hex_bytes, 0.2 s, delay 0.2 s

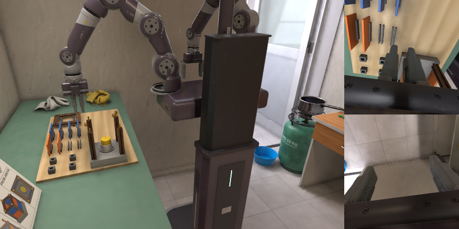R 114 349 1320, 0 100 0, -94 0 -34, 94. L -387 393 921, 1 100 -1, 94 -1 35, 17. Base. Camera 563, 0 41 91, 100 -1 0

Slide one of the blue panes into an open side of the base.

7FB80080280080080000099F7A2933800800800CA3800800800
